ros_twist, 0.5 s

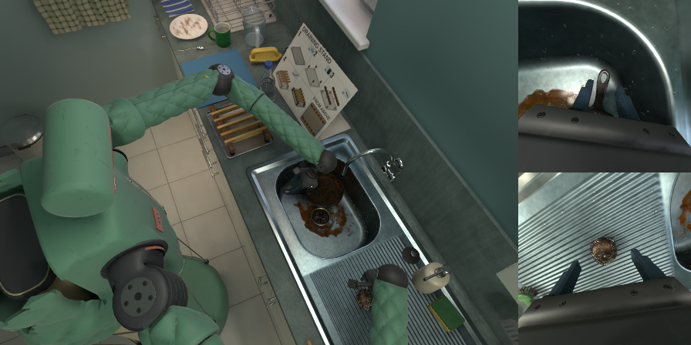R 632 -481 959, 0 0 -100, 36 93 0, 91. L 688 24 820, -42 21 -88, 44 90 1, 40. Base. Camera 215 -485 2140, 25 42 -87, 86 -50 0

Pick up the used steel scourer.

right_twist: {linear: {x: 0.001, y: -0.003, z: -0.030}, angular: {x: 0.00, y: 0.00, z: 0.00}}
right_gripper: {position: 0.091}
left_twist: {linear: {x: -0.011, y: 0.002, z: -0.026}, angular: {x: -0.02, y: 0.01, z: 0.00}}
left_gripper: {position: 0.040}
cmd_vel: {linear: {x: 0.000, y: 0.000}, angular: {z: 0.000}}
